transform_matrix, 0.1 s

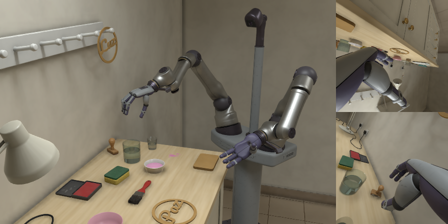R 710 -137 184, 37 -5 -93, 92 -12 38, 71, tips 16 8 137, 27 95 138, 5 95 138, -16 95 134. L 605 440 149, 85 43 30, -51 55 66, 106, tips 17 13 136, 28 -115 137, 6 -116 138, -18 -116 134. Camera 1548 1228 732, -57 -75 -32, -79 61 -1
right matrix: 0.131 0.918 0.375 0.710 0.991 -0.122 -0.047 -0.137 0.002 0.378 -0.926 0.184; gripper: 0.071; thumb: 0.016 0.008 0.137; index: 0.027 0.095 0.138; middle: 0.005 0.095 0.138; ring: -0.016 0.095 0.134
left matrix: -0.120 -0.514 0.850 0.605 0.713 0.551 0.434 0.440 -0.691 0.658 0.300 0.149; gripper: 0.106; thumb: 0.017 0.013 0.136; index: 0.028 -0.115 0.137; middle: 0.006 -0.116 0.138; ring: -0.018 -0.116 0.134

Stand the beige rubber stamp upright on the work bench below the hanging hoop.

right matrix: 0.131 0.920 0.368 0.688 0.991 -0.122 -0.047 -0.131 0.001 0.371 -0.929 0.199; gripper: 0.101; thumb: 0.017 -0.009 0.137; index: 0.029 0.112 0.138; middle: 0.005 0.113 0.138; ring: -0.017 0.110 0.133
left matrix: -0.121 -0.514 0.849 0.604 0.713 0.551 0.434 0.440 -0.691 0.658 0.300 0.148; middle: 0.005 -0.116 0.138; ring: -0.017 -0.116 0.134
